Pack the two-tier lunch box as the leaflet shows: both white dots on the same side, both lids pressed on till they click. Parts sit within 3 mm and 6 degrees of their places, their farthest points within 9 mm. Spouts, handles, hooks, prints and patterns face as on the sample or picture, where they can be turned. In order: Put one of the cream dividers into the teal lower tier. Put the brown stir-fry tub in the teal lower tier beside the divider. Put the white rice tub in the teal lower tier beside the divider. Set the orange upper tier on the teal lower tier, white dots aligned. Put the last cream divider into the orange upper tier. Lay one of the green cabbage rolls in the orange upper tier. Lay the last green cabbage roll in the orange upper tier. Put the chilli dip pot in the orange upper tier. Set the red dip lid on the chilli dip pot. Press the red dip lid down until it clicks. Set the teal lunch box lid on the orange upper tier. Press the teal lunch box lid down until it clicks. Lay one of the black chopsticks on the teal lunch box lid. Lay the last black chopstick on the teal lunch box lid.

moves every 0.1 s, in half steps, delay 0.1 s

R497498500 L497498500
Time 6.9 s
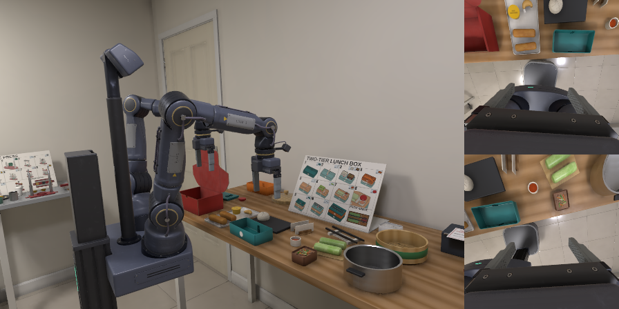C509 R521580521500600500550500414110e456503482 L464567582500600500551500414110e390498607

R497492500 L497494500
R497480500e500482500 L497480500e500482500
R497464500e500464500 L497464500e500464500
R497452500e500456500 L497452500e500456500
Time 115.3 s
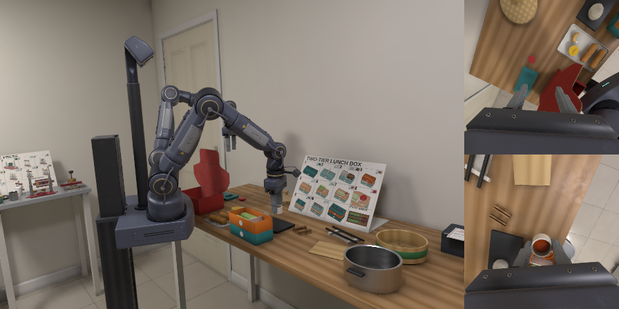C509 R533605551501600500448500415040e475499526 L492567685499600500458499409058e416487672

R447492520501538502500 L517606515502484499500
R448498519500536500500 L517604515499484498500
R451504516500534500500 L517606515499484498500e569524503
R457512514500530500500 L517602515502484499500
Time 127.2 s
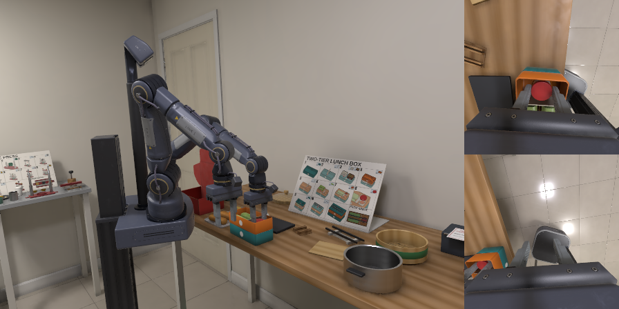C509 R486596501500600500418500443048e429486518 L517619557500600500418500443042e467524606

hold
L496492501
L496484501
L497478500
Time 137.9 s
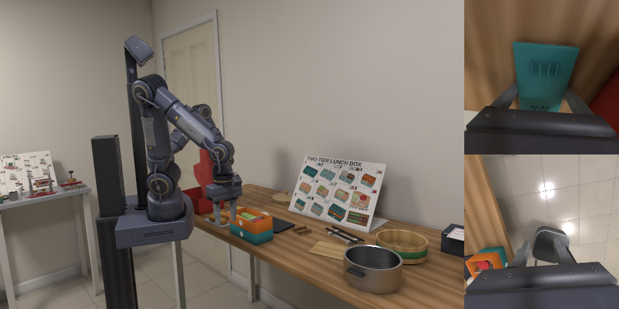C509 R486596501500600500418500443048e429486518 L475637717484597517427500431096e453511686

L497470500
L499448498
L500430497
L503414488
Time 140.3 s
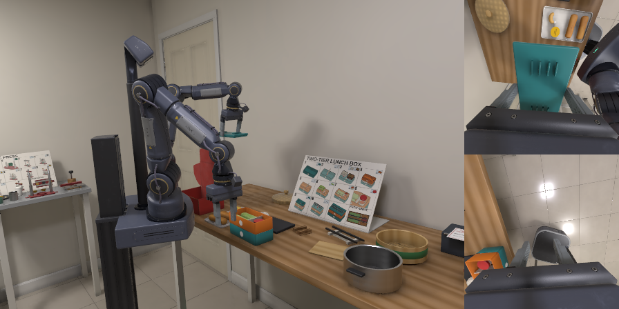C509 R486596501500600500418500443048e429486518 L491541664484597519423500436096e422486665

L528500398499504498500
L528500398
L528502398500504500500
L526510402
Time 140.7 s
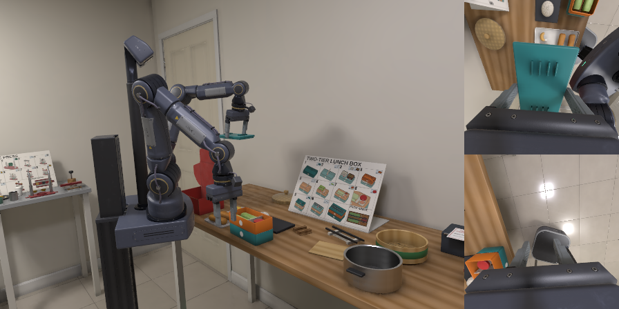C509 R486596501500600500418500443048e429486518 L498541641485597519422500438096e432487657

L526522405500504500500
L524540412499504498500
L523558417
L519574434497502500500
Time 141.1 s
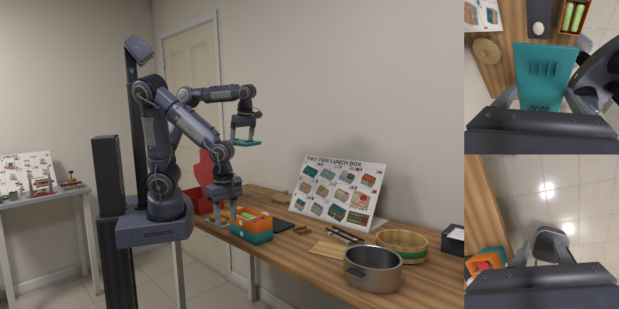C509 R486596501500600500418500443048e429486518 L504548620485597520420500440096e442491646

L515586445
L511592456500502500500
L507598461
L508598465499502498500
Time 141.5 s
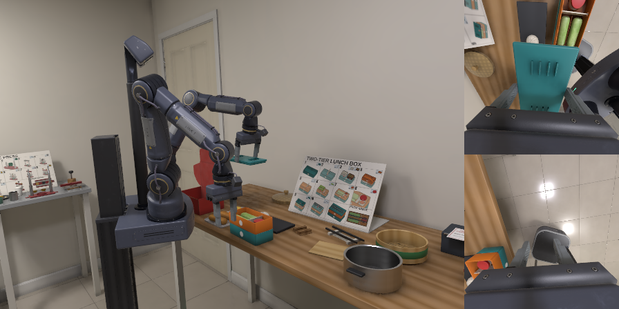C509 R486596501500600500417500443048e429486518 L508567608485597520419500441096e451496638

L510598464
L508594465
L508596465500502500500
L508588468
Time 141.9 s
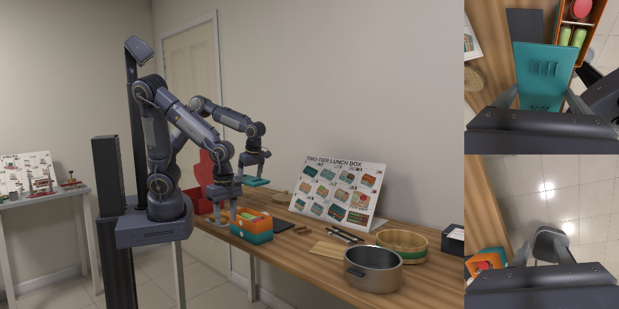C509 R486596501500600500418500443048e429486518 L511589600486597520419500442096e459502631

L507578471
L505556481
L501536489
L499514496
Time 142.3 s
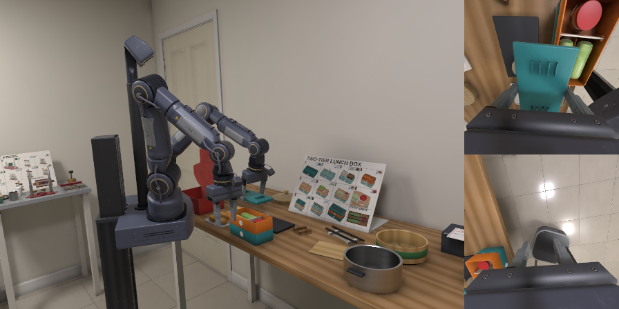C509 R486596501500600500418500443048e429486518 L512604594486597520418500443096e465511625

hold
L498498501
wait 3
L497498503
L495498504
hold
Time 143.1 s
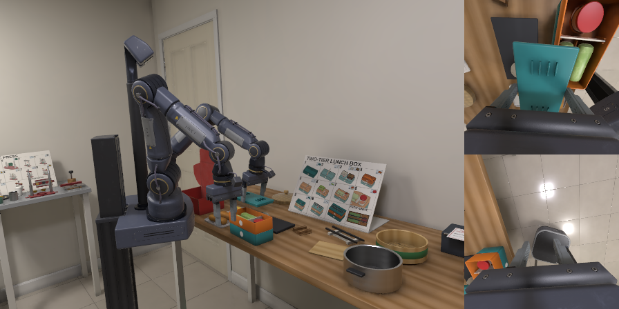C509 R486596501500600500417500443048e429486518 L513606593486597520418500443096e466512624

hold
hold
L494500487
L492504471
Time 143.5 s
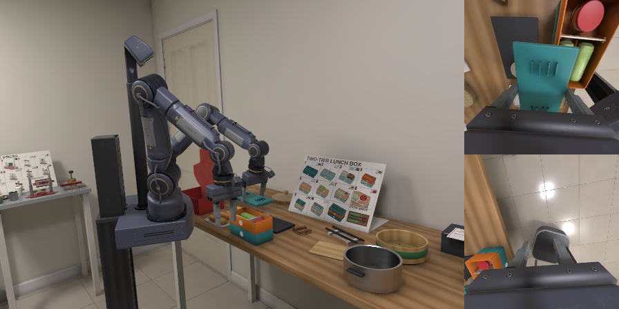C509 R486596501500600500418500443048e429486518 L512606593486597520418500443096e466512624

L489510448500502500500
L486512432
L483514421
L484514426
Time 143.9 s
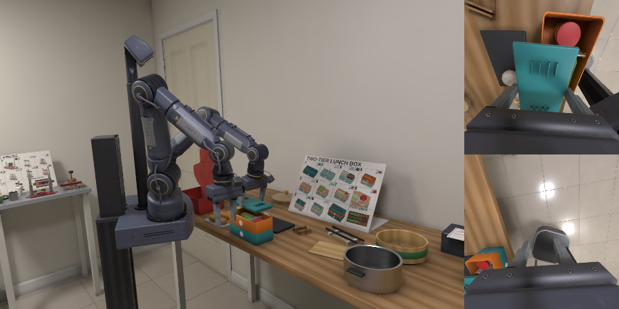C509 R486596501500600500417500443048e429486518 L510608581486597520418500443096e467515617

L486510442
L491506463
L495508481
L496512495
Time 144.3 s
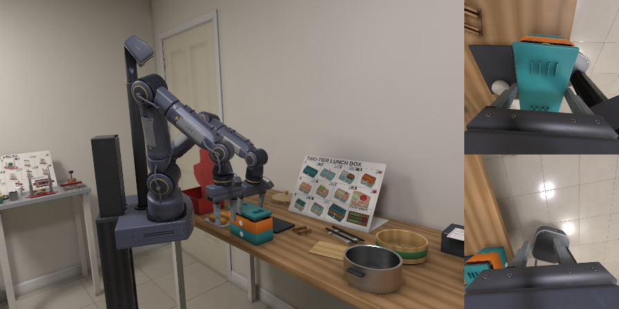C509 R486596501500600500418500443048e429486518 L508611569486597520418500443096e466521609

L498510501
L498510504
L498506501
hold
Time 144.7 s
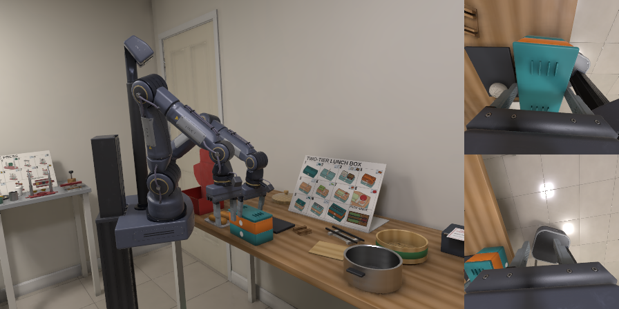C509 R486596501500600500418500443048e429486518 L508614569486597520418500443096e467522608

hold
L497498503500500500509
hold
hold
hold
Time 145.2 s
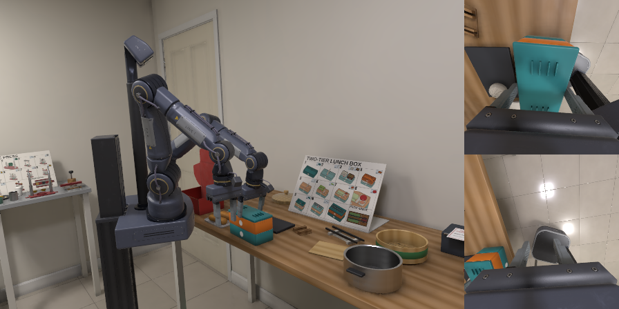C509 R486596501500600500417500443048e429486518 L508614569486597520418500443103e467522608

L498496501
L498486501499500498500
L498476501497500497500
L497480503493500495500
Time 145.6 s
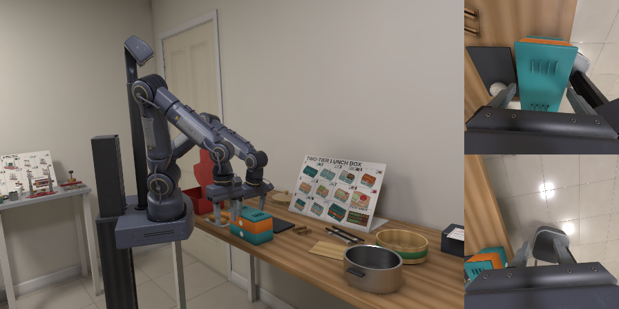C509 R486596501500600500418500443048e429486518 L508612569487597520418500443105e467522608

L497492503488500492500
L497496503485500491500
L497496503485500491500
L498496501487500490500
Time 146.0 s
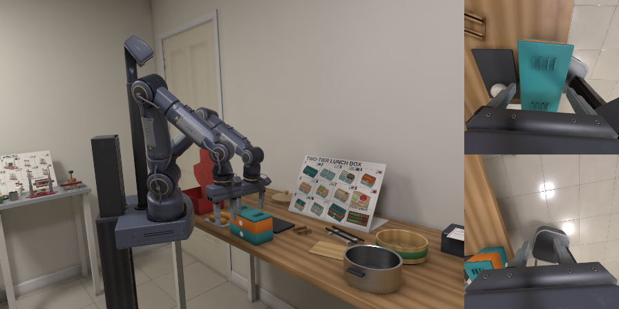C509 R486596501500600500418500443048e429486518 L508610569492599511418500443105e465516612

L497496500486500488500
L496496501488500492500
L497496503491500495500
L498498501495500497500
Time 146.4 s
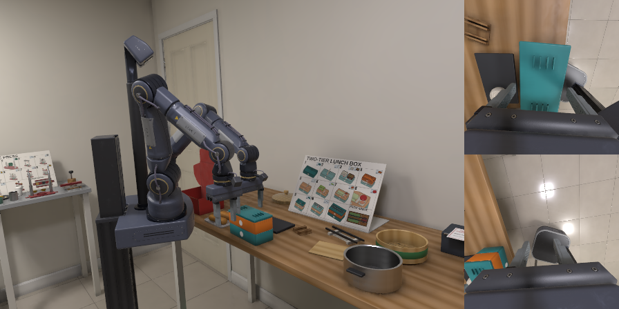C509 R486596501500600500417500443048e429486518 L508610569499600502418500443105e463511617

hold
hold
L497500503500500500460
L497500503500500500460
L497498503500500500460
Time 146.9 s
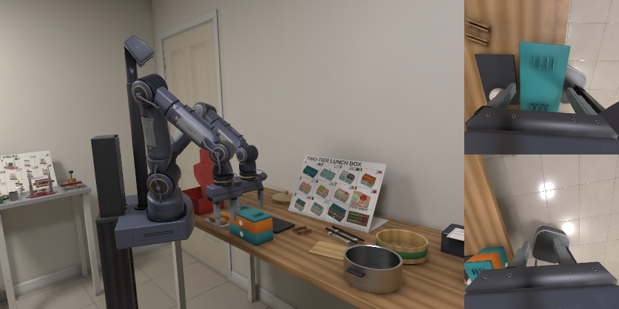C509 R486596501500600500417500443048e429486518 L508610569500600500418500443105e463510618

L498498501500500500461
hold
hold
hold
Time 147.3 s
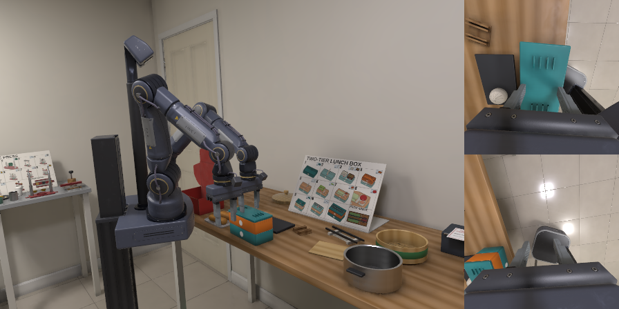C509 R486596501500600500418500443048e429486518 L508610569500600500418500443062e463510618

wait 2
L497504503
L497510503
L498512501
L498510501
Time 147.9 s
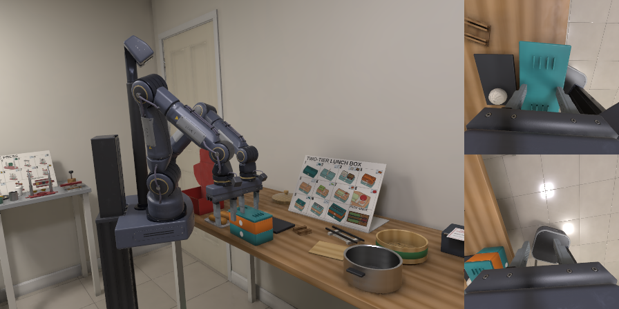C509 R486596501500600500417500443048e429486518 L508610569500600500418500443060e463511618

L498504501499500498500
hold
hold
L497508503
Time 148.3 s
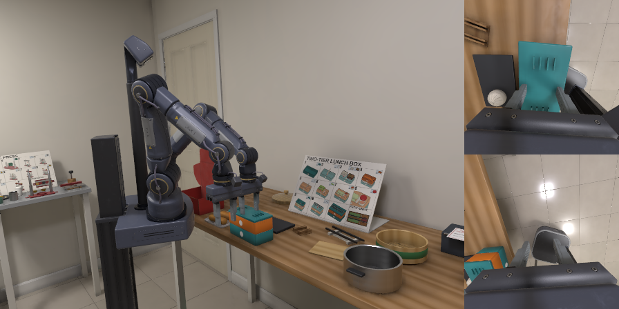C509 R486596501500600500417500443048e429486518 L508612569500600500418500443060e463511618

L497512503
L497516503
L497520503
L497526503
L497528503
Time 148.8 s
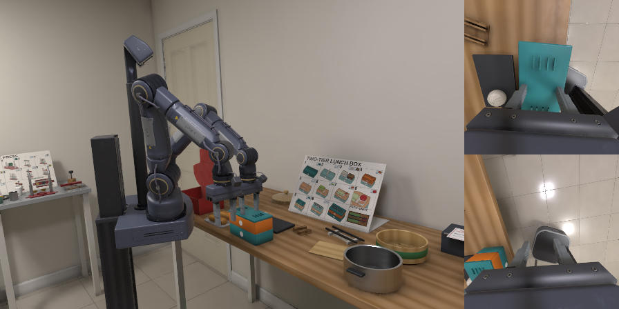C509 R486596501500600500418500443048e429486518 L508612569500600500418500443060e464511618

hold
hold
L497516503
L497504503
L497482503
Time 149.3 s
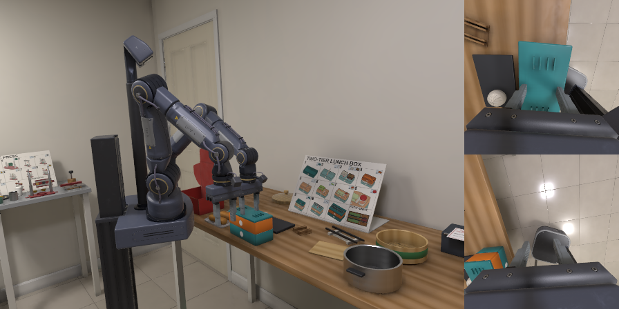C509 R485596501500600500417500444048e429486518 L508612569500600500418500443060e464512618

L497458503
L496432501
L496418501
L498420501
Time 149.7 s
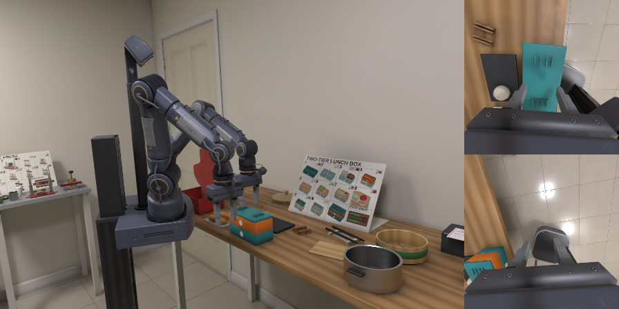C509 R486596501500600500418500443048e429486518 L508602569500600500418500443060e461508620

L498428501
L497448500
L497466500
L498482501
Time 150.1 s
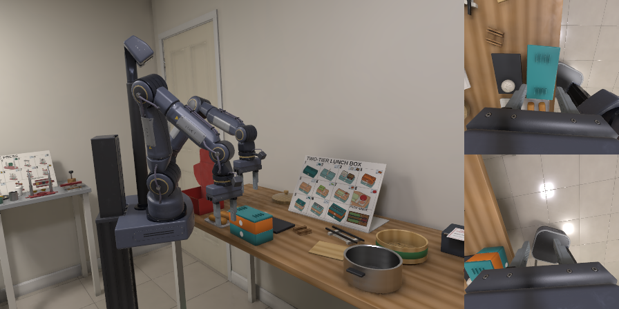C509 R486596501500600500418500443048e429486518 L508589569500600500418500443060e457503622

hold
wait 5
L498500501
hold
hold
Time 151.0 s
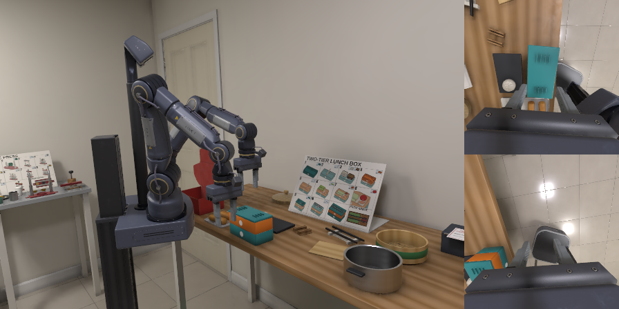C509 R486596501500600500417500443048e429486518 L508587569500600500418500443060e457503623

hold
B501496504
B503486514
B505471528
L499502496 B508457541
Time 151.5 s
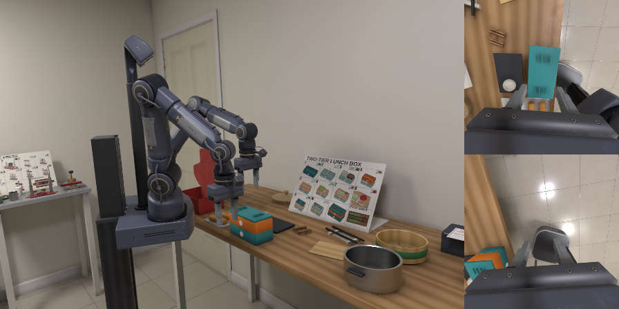C509 R488596501500600500419500442048e431486516 L509587569500600500419500442060e457503621

B510449549
B512446553
B511449551
B509456545
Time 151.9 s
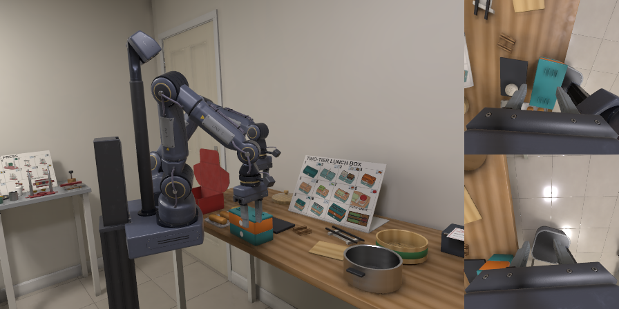C509 R510596494500600500428500431048e451486502 L521588564500600500428500431060e462503609

B507465535
B504480520
hold
hold
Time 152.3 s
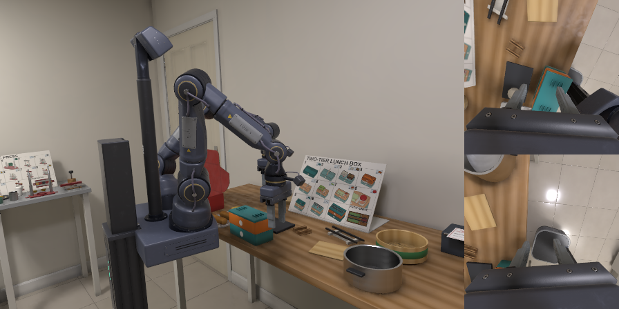C509 R527596492500600500435500424048e467486493 L530588563500600500436500424060e466503602

hold
hold
hold
hold
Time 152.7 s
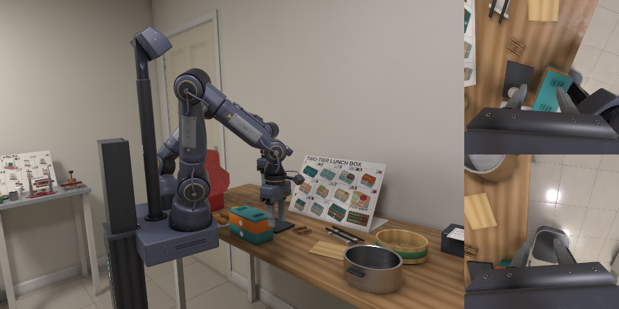C509 R526596493500600500436500424048e467486494 L530587564500600500436500423060e466503602

hold
hold
hold
hold
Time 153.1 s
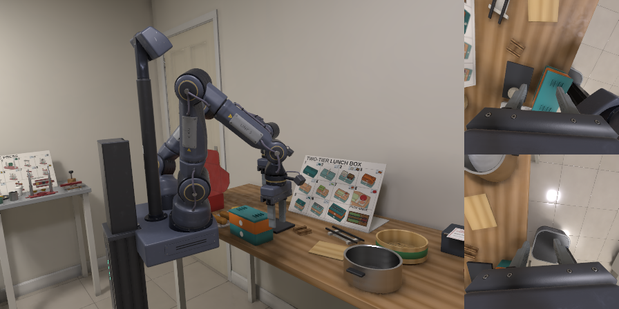C509 R527596492500600500435500424048e467486494 L530588564500600500436500423060e466503602

R508502509500502500476 L490494510500500500540
R521506519500504500500 L482488525500500500540
R538510534500506500500 L470478542500500500540
R552514546500508500500 L460472555500500500540
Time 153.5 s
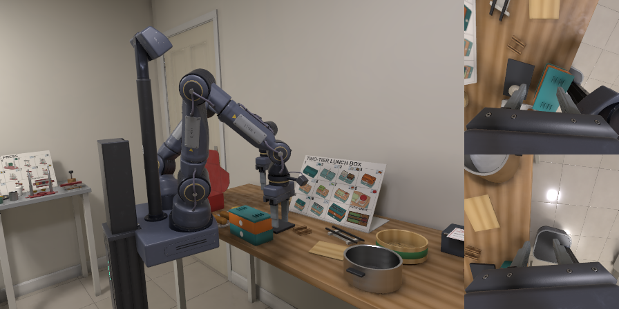C509 R530597495500600500434500425039e470486494 L528586567500600500436500423070e465501604

R562520555500510500500 L453466569500500500533
R570522562499512498500 L446462577
R573522565499512498500 L445462578
R575522565502512499500 L443462579
